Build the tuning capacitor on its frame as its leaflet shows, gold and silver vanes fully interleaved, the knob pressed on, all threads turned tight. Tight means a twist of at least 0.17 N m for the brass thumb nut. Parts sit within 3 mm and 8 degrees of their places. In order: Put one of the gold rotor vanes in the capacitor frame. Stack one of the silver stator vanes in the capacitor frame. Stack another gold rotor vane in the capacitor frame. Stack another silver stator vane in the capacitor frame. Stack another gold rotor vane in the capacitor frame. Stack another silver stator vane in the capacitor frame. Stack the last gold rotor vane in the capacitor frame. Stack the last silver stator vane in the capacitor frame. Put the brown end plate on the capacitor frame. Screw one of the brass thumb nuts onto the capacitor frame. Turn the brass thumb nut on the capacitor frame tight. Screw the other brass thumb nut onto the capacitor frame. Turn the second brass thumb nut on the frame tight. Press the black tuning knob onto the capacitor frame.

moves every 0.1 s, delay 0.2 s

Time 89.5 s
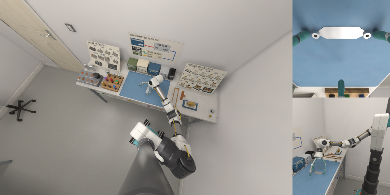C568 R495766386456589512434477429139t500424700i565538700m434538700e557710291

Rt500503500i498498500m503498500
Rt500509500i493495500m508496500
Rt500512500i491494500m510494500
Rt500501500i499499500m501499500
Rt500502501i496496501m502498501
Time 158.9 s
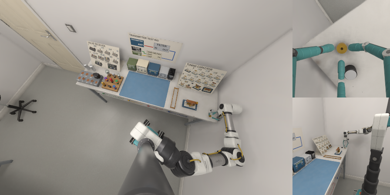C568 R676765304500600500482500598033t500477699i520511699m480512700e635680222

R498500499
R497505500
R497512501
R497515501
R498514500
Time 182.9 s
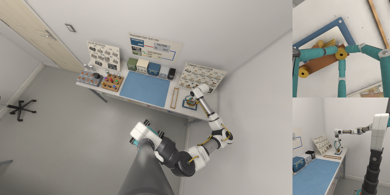C568 R613753342500600501493499600019t500485698i513507698m486510699e628682251

R499498499500564499500
R499499499499563500500e494512502
R499498499499563500500t500516495i475492490m522481489
R499498499500563500500
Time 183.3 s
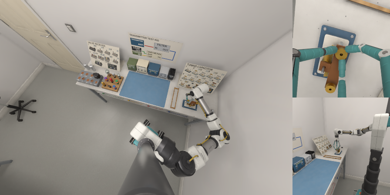C568 R613753342500600500566499575019t500485698i514507699m486510699e626687251

R499499498500564500500e494512501
R499499498500564500500
R498498498500563500500
R498499499499563500500i479488491m522482489
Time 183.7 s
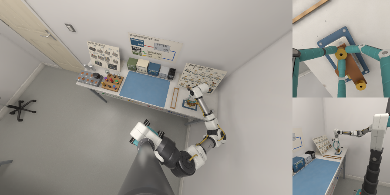C568 R613753342500600500600500506019t500484698i512510698m487509699e624691251

R498499499499559500500e492513503
R497499499500541500500
R497498499500521499500
Rt500518494i480487491
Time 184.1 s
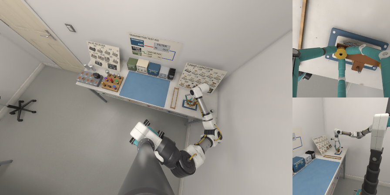C568 R614753342499600499577500436019t500484699i512509698m487509699e621696252

hold
hold
R497499499500497500500t500514496i484490494m517486493
R497499499500495500500t500505499i495497498m506495498
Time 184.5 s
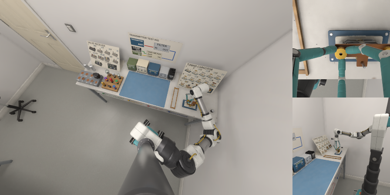C568 R613753342500600500569500428019t500484699i512509698m487509699e621696252

R497498499500493500500t500499500i501500500m499500500
R497499500500491500500t500499500i501501500m499501500
R498499500500487500500t500499500i501501500m498501500
R498499500500481500500t500498500i501500500m498501500
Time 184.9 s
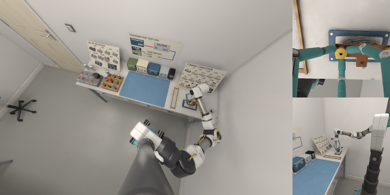C568 R613753342500600500573500432022t500482699i514510699m486510699e621696252

R498498500500467500500i501500500m498501500
R498498500500452500500
R499498500500442500500i501500499e509484498
R499499499500439500500t500499500i502500500m499500500
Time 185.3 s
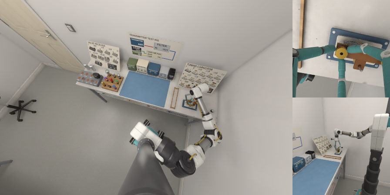C568 R613753342500600500590500457027t500480699i516511699m484511699e622694252

R499499500500438500500
R498499499500438500500m498500500
R499498500500438500500t500499500i502500500e507485499
R499499499500438500500
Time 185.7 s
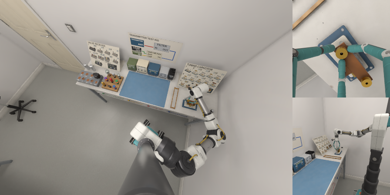C568 R613753343500600500595500531029t500479699i517511699m483511699e625689252

R499499500500438500500m499500500
R499499500500438500500
R499498500500438500500
R499499499500438500500
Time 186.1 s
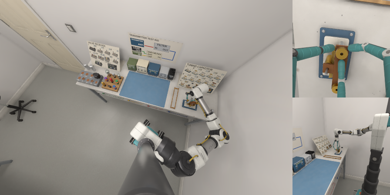C568 R613753342501600500546499589031t500478699i519511699m481511699e627684251

R499498500500438500500e505487500
R499499499500438500500
R499499500500438500500
R498499499500438500500
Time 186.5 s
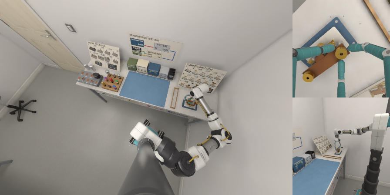C568 R613753342500600501471499596032t500478699i519511699m481511699e629680251

R498499500500438500500
R499498500500438500500e503489501
R499498500500438499500
R499499500500438499500
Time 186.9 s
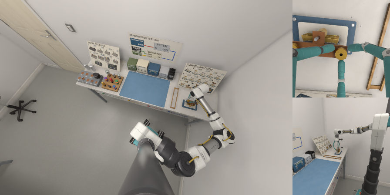C568 R613753342499600501413499549032t500478699i519511699m481511699e630677252

R498499500500438500500
R498499500500438500500
R499498500500438500500
R499498499500438500500e502491502
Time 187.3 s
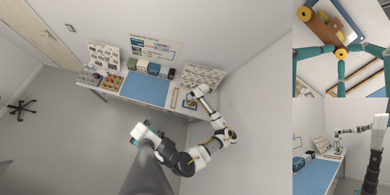C568 R613753342499600500403500474032t500478699i519511699m481511699e630674252

R499498499500438500500
R498499500500438500500
R498499500500438500500
R498499500500441500500e501492501
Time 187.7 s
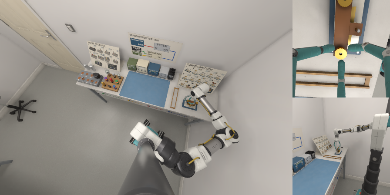C568 R613753342499600500449499414032t500478699i519511699m481511699e631671253

R499499500500459500500
R499498500
R499499499500494500500
hold
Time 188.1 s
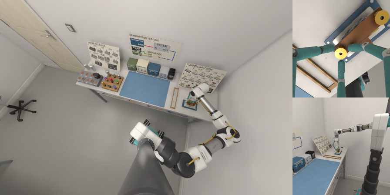C568 R613753342500600499510499400032t500478699i519511699m481511699e631669253

hold
R498499500500501500500t500502500i499499500m502499500
R498499500500503500500t500504500i494496500m504497500
R498499500500504500500t500504500i497498500
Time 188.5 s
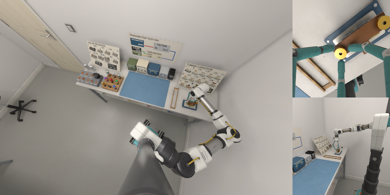C568 R613753342499600499512499401031t500479699i519511699m481511699e631669253

R499499500500505500500t500504500i497498500m504498500
R499499500500506500500t500499500i497498500m504498500
R498499499500510500500t500499500
R498499499500527499500t500505499i497498499m505497498
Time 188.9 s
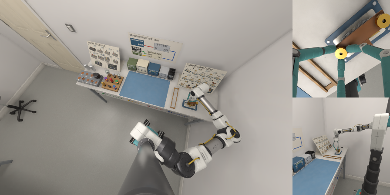C568 R613753342499600499506499400022t500482700i515509699m485509700e631669253

R498499500500545499500t500513496i487493495m513492494
R498499500500558500500t500519494i478489491m521487491
R499498500500562500500t500520493i476488490m523486490e500506497
R499498499500563500500m522485490
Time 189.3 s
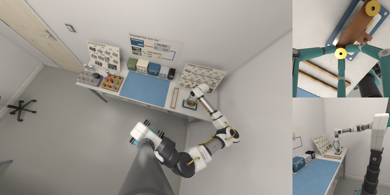C568 R613754342499600500460500408019t500483699i515507699m488509699e631671252

R498498499500563500500
R498498499500563500500
R498498499500563500500
R498498499500563500500e499505499
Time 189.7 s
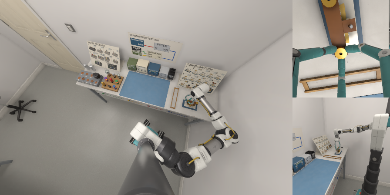C568 R613753342499600500407499463019t500484699i514507699m487508699e630674251

R498498500500564500500
R498498500500564500500
R498498500499563500500
R498498500499563500500
